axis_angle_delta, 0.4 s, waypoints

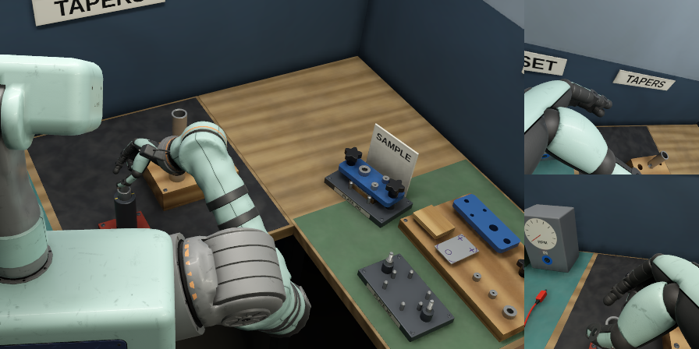R 447 -71 1022, -13 66 -74, 98 19 0, 14, tips 13 20 104, 13 57 105, 5 37 61. L 439 158 1309, 24 -89 -40, -91 -35 23, 81, tips 13 10 103, 18 -89 104, 3 -89 105. Camera -492 -159 1900, 72 -13 -68, -11 -99 8

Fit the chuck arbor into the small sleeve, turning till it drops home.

right position: 4.0 -7.1 2.5; rotation: -0.03 0.03 -1.00 13.7; gripper: 1.6; thumb: -0.1 -0.2 0.0; index: -0.1 0.1 0.0; middle: 0.0 0.0 0.1
left position: -0.1 0.0 0.0; rotation: 0.70 -0.71 -0.12 0.1
